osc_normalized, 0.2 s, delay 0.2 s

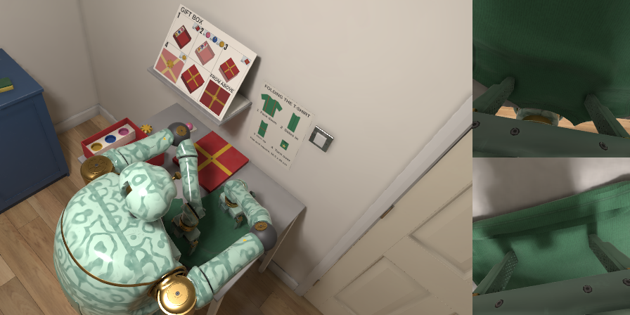R 514 5 795, 0 0 -100, -6 -100 0, 110. L 281 15 796, -21 -1 -98, 5 -100 0, 109. Base. Camera -83 -467 2097, 49 42 -77, 78 -60 16

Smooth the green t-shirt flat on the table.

[0.030, 0.001, -0.001, 0.000, 0.000, 0.000, -1.00, 0.000, 0.000, 0.000, 0.000, 0.000, 0.000, -0.98, 0.000, 0.000, 0.000]
